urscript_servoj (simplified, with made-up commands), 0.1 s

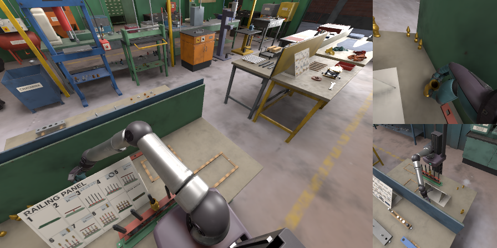R joints -16 75 36 61 -10 20 -19, 575 461 79, -21 18 -96, 63 78 1, 16, tips 15 30 124, 24 61 125, 7 61 125, -9 40 59, -21 39 53. Torso joints 728. Base. Head -31 45. Camera 13 114 856, 60 -37 -71, -52 -86 0
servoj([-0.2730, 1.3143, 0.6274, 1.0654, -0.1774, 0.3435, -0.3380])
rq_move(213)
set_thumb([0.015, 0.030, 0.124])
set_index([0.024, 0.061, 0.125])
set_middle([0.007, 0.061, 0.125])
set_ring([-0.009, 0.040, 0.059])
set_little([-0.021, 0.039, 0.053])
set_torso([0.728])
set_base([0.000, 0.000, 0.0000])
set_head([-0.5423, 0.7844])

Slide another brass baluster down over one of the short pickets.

servoj([-0.2727, 1.3081, 0.6274, 1.0662, -0.1763, 0.3485, -0.3357])
rq_move(252)
set_thumb([0.017, 0.049, 0.117])
set_index([0.022, 0.050, 0.121])
set_middle([0.006, 0.052, 0.121])
set_ring([-0.010, 0.041, 0.057])
set_little([-0.021, 0.040, 0.053])
set_base([0.000, 0.000, 0.0001])
set_head([-0.5409, 0.7847])
